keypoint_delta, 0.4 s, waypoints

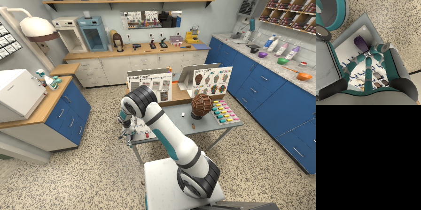R -237 868 430, 0 100 0, -19 0 98, 93, tips 0 -119 127, 17 -3 144, 13 18 146, -13 18 147, -17 -3 143. Base. Head -11 48. Camera 906, 0 75 67, 100 0 0

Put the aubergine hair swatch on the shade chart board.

R499503500500500494500501504t500500500i487501492m500501501r500500500l514501492 B500500500
